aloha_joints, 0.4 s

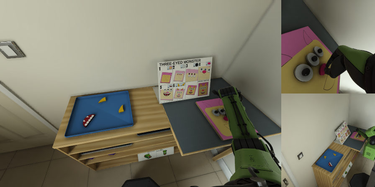R joints 25 45 66 -95 59, 434 -619 46, -27 -3 -96, 8 -100 1, 0, tips 16 39 121, 17 53 121, 6 44 72, -10 41 65. Torso joints 682. Base. Head -7 46. Camera 130 -10 638, 69 -8 -72, -12 -99 0
[0.440, 0.789, 1.159, -1.661, 1.028, 0.00, 0.016, 0.039, 0.121, 0.017, 0.053, 0.121, 0.006, 0.044, 0.072, -0.010, 0.041, 0.065, 0.682, 0.000, 0.000, 0.000, -0.116, 0.799]

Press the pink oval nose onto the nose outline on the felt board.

[0.441, 0.788, 1.158, -1.662, 1.028, 0.11, 0.015, 0.028, 0.124, 0.015, 0.065, 0.126, 0.006, 0.044, 0.074, -0.010, 0.040, 0.066, 0.682, 0.000, 0.000, 0.000, -0.116, 0.799]
